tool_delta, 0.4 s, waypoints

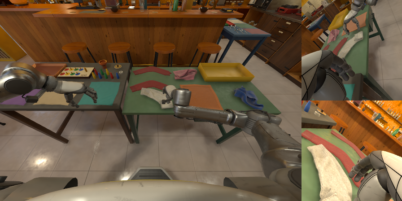R 111 533 476, -4 97 24, -17 -24 96, 63, tips 12 11 134, 25 91 135, 7 91 135, -11 91 132. L -342 415 329, 0 100 0, -87 0 -50, 69, tips 12 -8 134, 25 -94 135, 7 -93 135, -11 -94 131. Base. Head 0 50. Camera 1415, 0 77 64, 100 0 0

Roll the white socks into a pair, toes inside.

R502491499496501500505t499497500i500503500m500503500r500503500 L500500500500500500501t500500500i500500500m500500500r500500500 B500500500
